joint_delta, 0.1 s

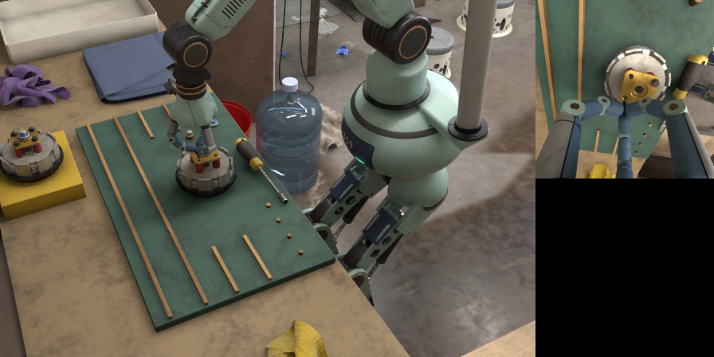R joints -4 22 98 -1 51 -158, 481 36 129, 0 0 -100, -95 30 0, 5, tips 0 -11 132, 8 5 132, -9 5 132. Torso joints 228. Base. Camera 785 989 940, -33 -67 -67, -90 44 0

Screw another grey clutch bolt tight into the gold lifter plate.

R503506504501490497495t500503498i494497495m506497495 B500500500
